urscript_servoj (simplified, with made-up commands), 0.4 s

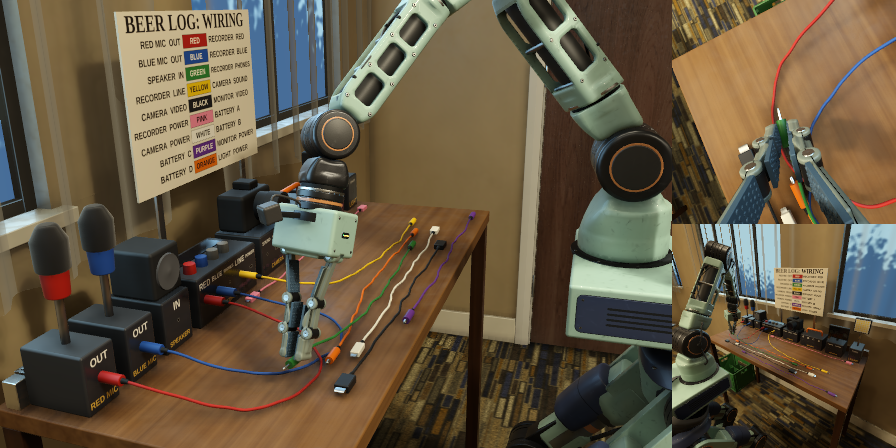R joints -6 32 34 110 -6 28 -40, 432 349 60, 7 35 -94, 98 -20 -1, 10. Torso joints 280. Base. Camera 87 1077 480, 35 -89 -30, -93 -35 -3
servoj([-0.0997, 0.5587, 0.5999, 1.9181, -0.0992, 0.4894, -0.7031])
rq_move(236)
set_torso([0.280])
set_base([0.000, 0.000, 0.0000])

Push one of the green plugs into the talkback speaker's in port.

servoj([-0.2998, 0.4951, 0.3528, 1.8474, -0.0936, 0.4896, -0.2685])
rq_move(255)
set_base([0.000, 0.000, -0.0001])
